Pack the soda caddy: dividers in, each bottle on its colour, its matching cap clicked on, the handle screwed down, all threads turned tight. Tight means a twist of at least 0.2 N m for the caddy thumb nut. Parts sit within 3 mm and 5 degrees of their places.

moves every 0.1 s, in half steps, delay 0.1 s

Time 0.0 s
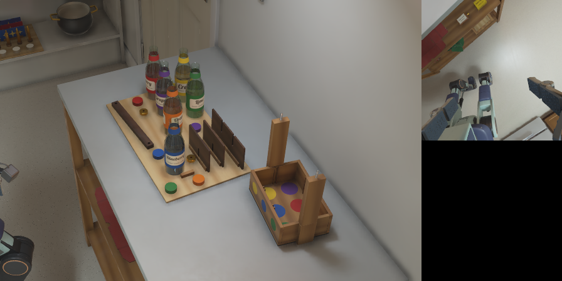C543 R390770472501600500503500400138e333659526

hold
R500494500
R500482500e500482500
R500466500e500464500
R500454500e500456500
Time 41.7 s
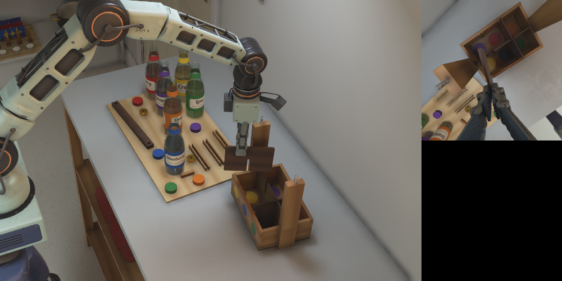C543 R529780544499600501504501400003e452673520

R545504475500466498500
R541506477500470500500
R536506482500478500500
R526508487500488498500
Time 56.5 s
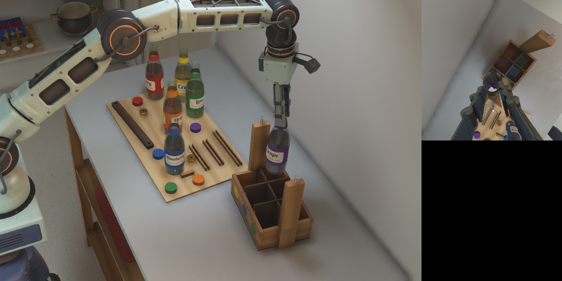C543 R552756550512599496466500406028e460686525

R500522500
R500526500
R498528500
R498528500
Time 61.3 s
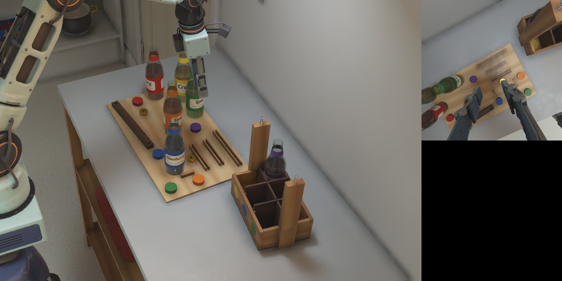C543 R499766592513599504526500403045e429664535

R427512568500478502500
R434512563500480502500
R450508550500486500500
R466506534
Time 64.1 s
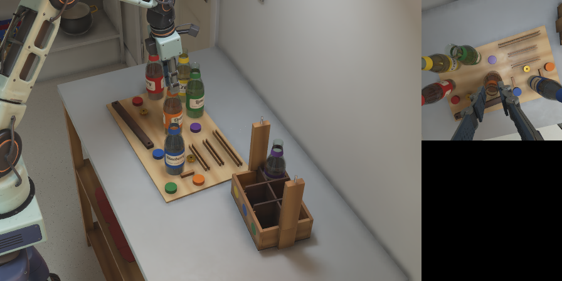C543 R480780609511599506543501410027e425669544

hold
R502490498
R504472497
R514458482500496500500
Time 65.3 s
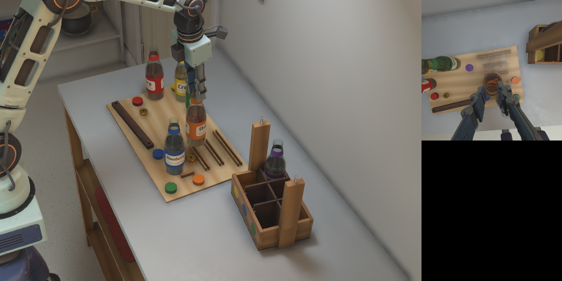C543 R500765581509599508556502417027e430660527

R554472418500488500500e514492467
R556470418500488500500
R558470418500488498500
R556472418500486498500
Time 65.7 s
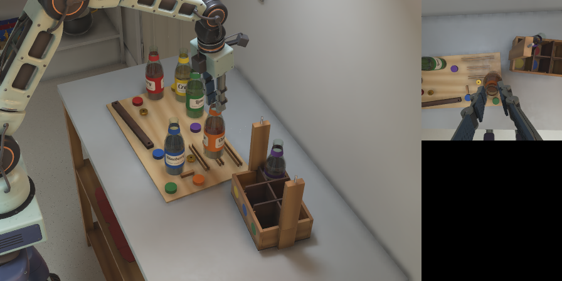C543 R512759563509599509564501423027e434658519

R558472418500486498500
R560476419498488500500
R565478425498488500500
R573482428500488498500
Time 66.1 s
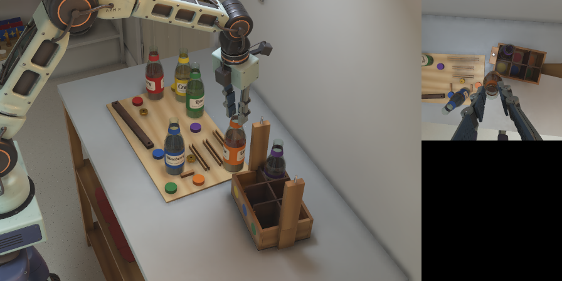C543 R525754546508599509571501430027e439659512

R577488433500488498500
R582494435500488498500
R584500442500488498500
R582504441500488498500
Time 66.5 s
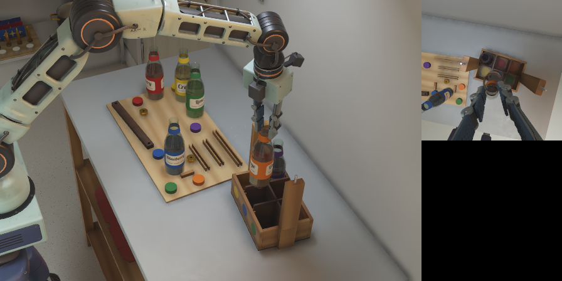C543 R543752531507599511578501437027e451667506

R577506445500490496500
R568508452500494496500
R550506466498496498500
R531506480
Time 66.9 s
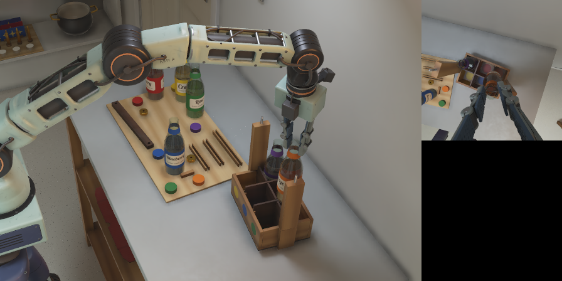C543 R558754520507599511582501442027e465681501

R513504493500500498500
R502502498
hold
R500498500
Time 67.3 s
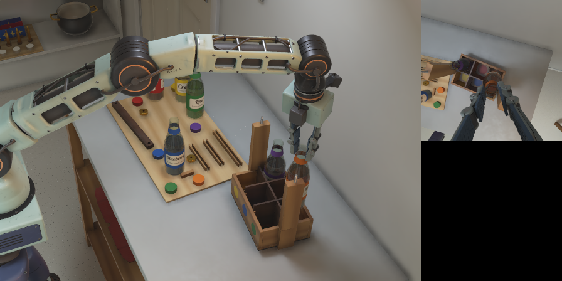C543 R561756518507599511582500443027e469687500

hold
hold
R502498498
R504500497500500502500
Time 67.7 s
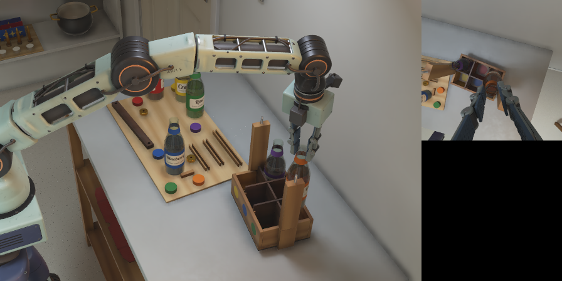C543 R561756518507599511582500443027e469687500

R504506497
R502510498
R500516500
R498522500
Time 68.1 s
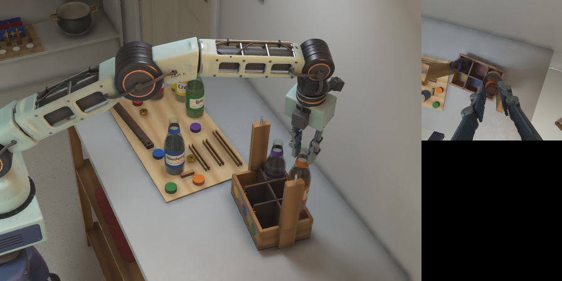C543 R562758518506599511582501443027e470690500

R498528500
R500528500
R498528500
R498532500
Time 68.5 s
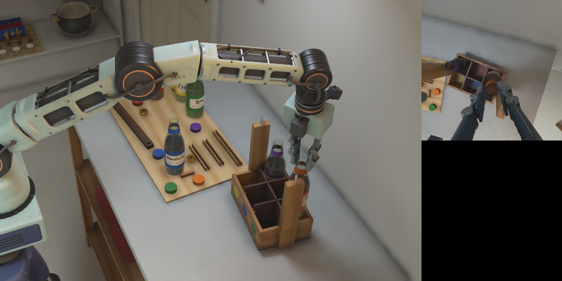C543 R562764518506599511582501443027e470690500

R498540500
R498548500
R500544500
R500536500
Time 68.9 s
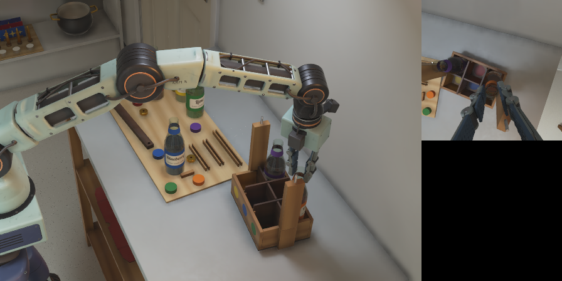C543 R562774518506599511582501443027e471691500

R498524500
R498516500
R500506500
R500502500
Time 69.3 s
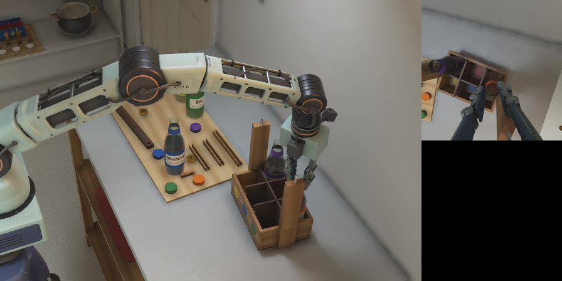C543 R562779518506599511582501443027e472693500

R500502500
hold
hold
R500498500
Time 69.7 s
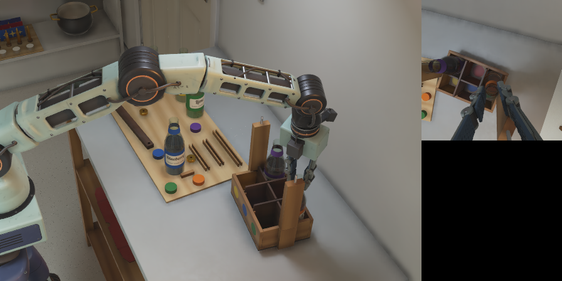C543 R562779518506599511582501443027e472693500

hold
hold
hold
hold
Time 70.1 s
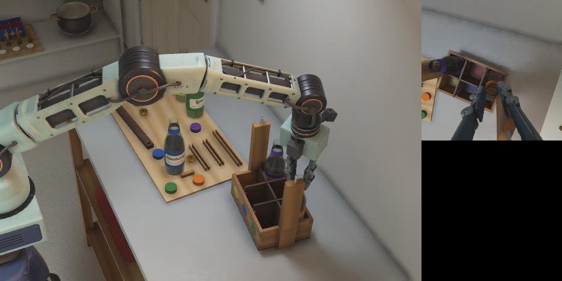C543 R562779518506599511582501443027e472693500

hold
hold
hold
R500500500500500500517
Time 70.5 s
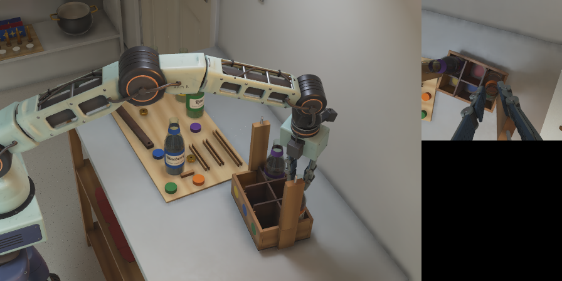C543 R562779518506599511582501443027e472693500

hold
hold
hold
R500494500
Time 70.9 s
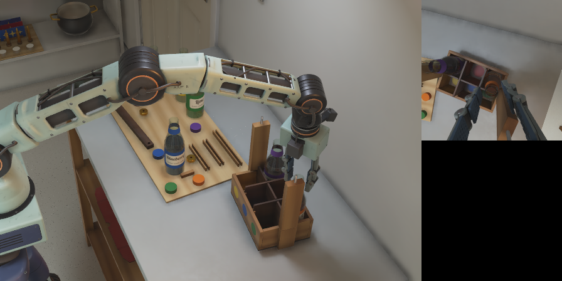C543 R562779518506599511582501443044e472693500

R500472500
R498454502
R486454512
R473466527
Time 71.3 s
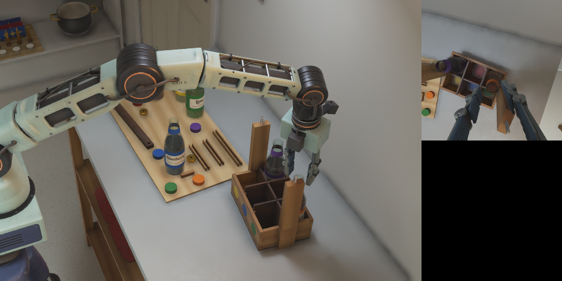C543 R562773518507599511582501443044e471691500

R454472547
R440474561
R431474570
R429476574
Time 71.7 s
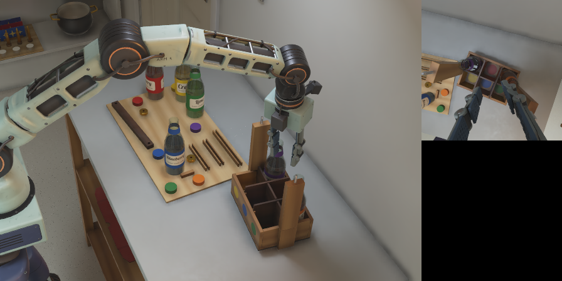C543 R551767529507599511582501443044e464680504

R430478576
R430482576
R432484578
R436488579
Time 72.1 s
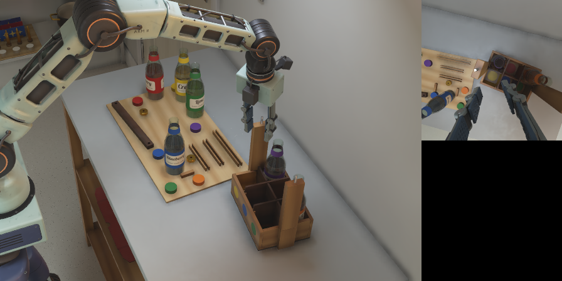C543 R536762546507599511582501443044e452669510

R440492579500500500500
R442498578
R442502582
R443504586
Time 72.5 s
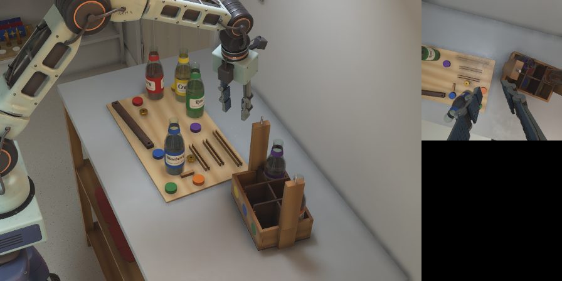C543 R522761563507599510582500443044e444664517

R443504590
R443506588
R443508588
R443508588
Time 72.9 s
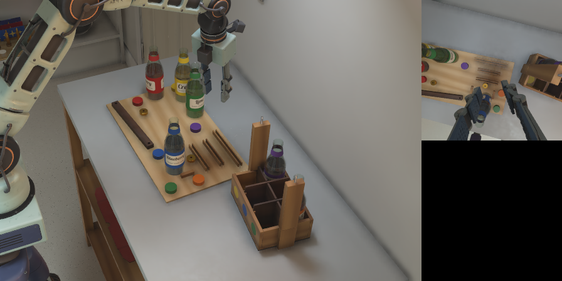C543 R510762582507599510582500443044e439664524

R443506588
R443506590
R443508590
R445508590500500498500
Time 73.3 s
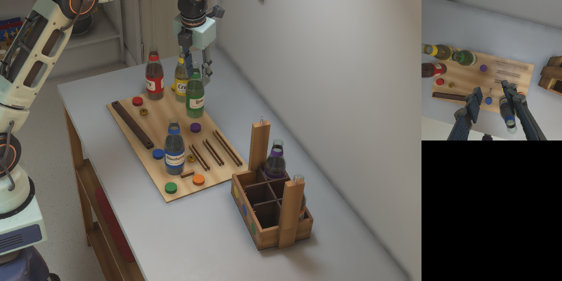C543 R497764602507599511582501443044e435666533

R443510588
R443508588
R443508588
R443508588
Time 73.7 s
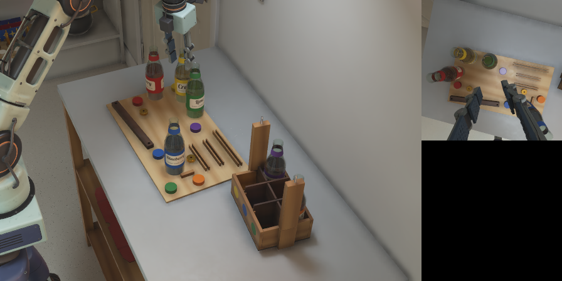C543 R485765621507599510582500443044e431671543

R443510588
R445510586
R446508584
R450506579
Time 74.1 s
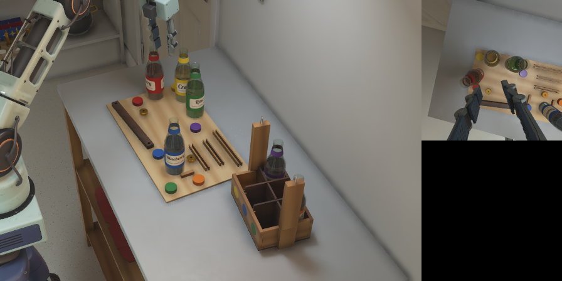C543 R472767640507599510582500443044e427681555

R461506560
R475506541
R487506521
R497506506
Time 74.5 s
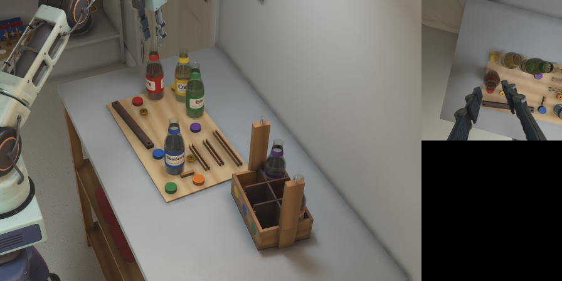C543 R464769652507599510582500443044e424693563

R502504500
hold
hold
hold
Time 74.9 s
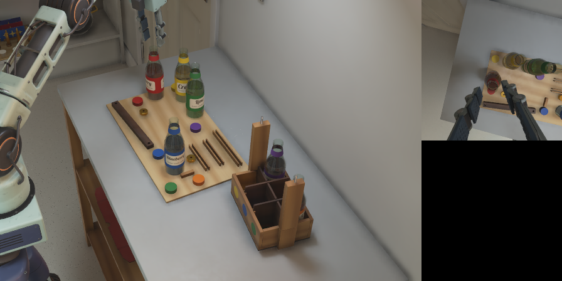C543 R464769652507599511582500443044e424694564

R500502498
R500512498
R500526500
R498538500
